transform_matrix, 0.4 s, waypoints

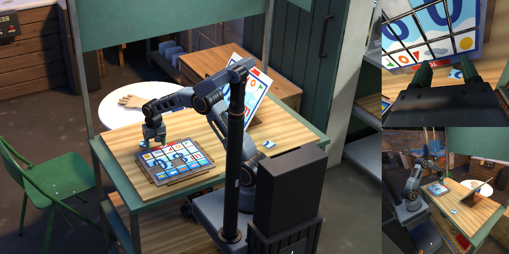R 540 187 82, 0 -1 -100, 10 99 -1, 62. Base. Camera -1122 898 1419, 72 -39 -57, -48 -88 -1
matrix: -0.995 0.103 -0.003 0.540 0.103 0.995 -0.006 0.187 0.002 -0.007 -1.000 0.082; gripper: 0.062
base: 0.000 0.000 0.000

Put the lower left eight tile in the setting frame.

matrix: -0.874 0.486 -0.008 0.614 0.486 0.874 -0.003 0.192 0.006 -0.006 -1.000 0.083
base: 0.000 0.000 -0.001
